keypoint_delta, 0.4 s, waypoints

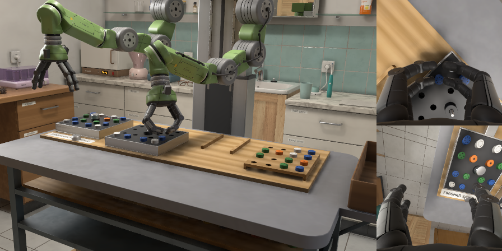R -474 220 1419, 0 100 0, 97 0 -23, 126, tips 18 -74 147, 18 74 147, -18 74 147, -18 -74 147. L -66 321 1177, 11 93 -35, -95 0 -30, 9, tips 18 13 130, 18 -12 131, -18 -16 134, -18 15 133. Base. Camera 390, 1 24 97, 100 -3 0

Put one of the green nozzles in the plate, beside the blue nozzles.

R501499502500500499500500499 L574472475482498492521499505t500510501i500490500m500492497r500507497 B500500500
